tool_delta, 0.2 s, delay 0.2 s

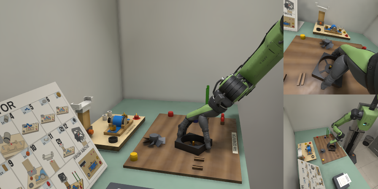R 163 400 825, -16 96 -23, -74 3 67, 96, tips 15 -10 124, 21 102 125, 4 104 125, -12 103 121. Base. Camera 428, -1 27 96, 100 3 0

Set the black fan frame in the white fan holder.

R500499501500500500495t500502500i500499500m500491500r500492500 B500500500
